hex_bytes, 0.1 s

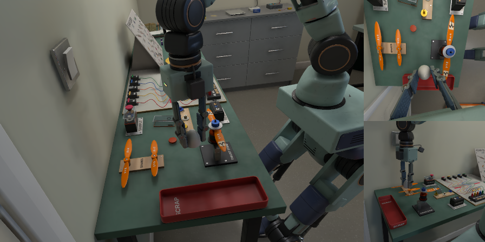R -2 358 452, 2 100 1, 92 -2 40, 36. Camera 494, -4 57 82, 100 8 0

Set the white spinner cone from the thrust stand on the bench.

7EA7D89098078068C5FD6
